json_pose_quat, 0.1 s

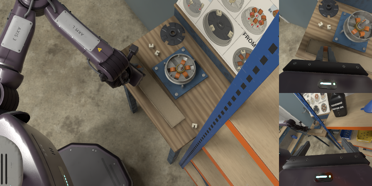R 348 -391 316, 52 69 -51, 54 -72 -43, 110. L 484 233 52, 47 21 -86, 39 -92 -1, 14. Base. Camera 332 -192 1291, 9 26 -96, 89 -46 -4
{"right": {"position": [0.348, -0.391, 0.316], "rotation": [0.329, -0.851, -0.174, -0.370], "gripper": 0.110}, "left": {"position": [0.484, 0.233, 0.052], "rotation": [0.059, -0.945, -0.189, -0.260], "gripper": 0.014}, "base": [0.000, 0.000, 0.000]}

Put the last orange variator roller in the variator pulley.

{"right": {"rotation": [0.328, -0.852, -0.174, -0.370]}, "left": {"position": [0.495, 0.229, 0.061], "rotation": [0.050, -0.960, -0.114, -0.252], "gripper": 0.007}}
